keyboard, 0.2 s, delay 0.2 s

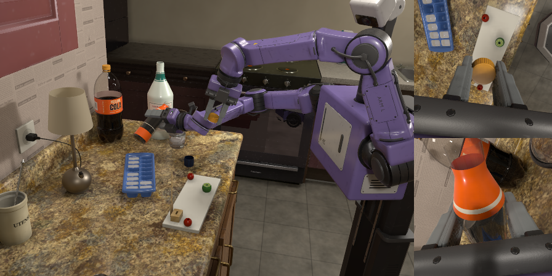R -179 548 1349, -87 15 46, 37 81 45, 58. L 39 424 1078, -26 95 15, 96 28 -10, 31. Base. Camera 701, 2 42 91, 100 -5 0

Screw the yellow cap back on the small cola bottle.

R> d1 r5 w1 k6 j5 x5 L> x10
